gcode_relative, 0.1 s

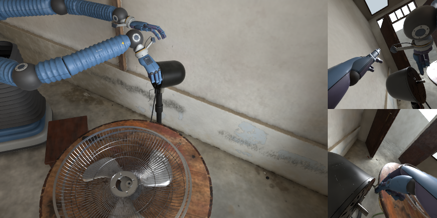R 1023 -598 854, 18 4 -98, 33 -94 2, 0, tips 19 46 142, 15 59 142, 6 35 81, -9 31 70. L 1035 -393 939, 25 -64 -72, -71 39 -59, 0, tips 62 -120 84, 33 -128 136, -18 -139 134, -20 -125 135. Camera 765 -1476 1616, 23 65 -73, 96 -29 5

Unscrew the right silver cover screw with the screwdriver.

T1 G91 G1 X-2.2 Y-0.2 Z0.2
T2 G91 G1 X0.0 Y0.1 Z0.0 A0.0 B0.0 C0.0 S0.3
